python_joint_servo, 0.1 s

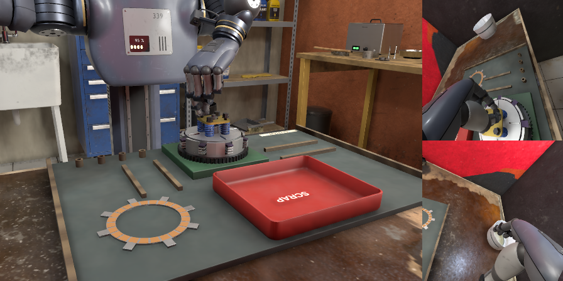R joints 107 70 -69 118 -103 106 -117, 461 -346 297, 0 0 -100, 92 -39 0, 96, tips 15 -12 123, 21 106 124, 4 106 125, -13 107 122, -28 104 102. L joints 141 16 -147 123 109 -5 21, 431 23 109, 0 0 -100, -49 87 0, 0, tips 15 -37 125, 16 -56 126, 7 -45 63, -10 -42 56, -22 -42 51. Torso joints 529. Camera 1061 -232 268, -87 38 -31, 40 92 2
right.servo_j([1.875, 1.224, -1.210, 2.057, -1.795, 1.851, -2.040])
right.gripper.move(0.096)
right.move_thumb(0.015, -0.012, 0.123)
right.move_index(0.021, 0.106, 0.124)
right.move_middle(0.004, 0.106, 0.125)
right.move_ring(-0.013, 0.107, 0.122)
right.move_little(-0.028, 0.104, 0.102)
left.servo_j([2.463, 0.284, -2.559, 2.148, 1.903, -0.090, 0.365])
left.gripper.move(0.000)
left.move_thumb(0.015, -0.037, 0.125)
left.move_index(0.016, -0.056, 0.126)
left.move_middle(0.007, -0.045, 0.063)
left.move_ring(-0.010, -0.042, 0.056)
left.move_little(-0.022, -0.042, 0.051)
torso.move(0.529)

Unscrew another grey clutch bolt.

right.servo_j([1.875, 1.221, -1.210, 2.056, -1.795, 1.851, -2.039])
left.servo_j([2.433, 0.322, -2.503, 2.172, 1.398, -0.190, 0.925])
left.move_thumb(0.017, -0.052, 0.119)
left.move_index(0.018, -0.042, 0.120)
left.move_ring(-0.011, -0.042, 0.056)
left.move_little(-0.021, -0.042, 0.051)
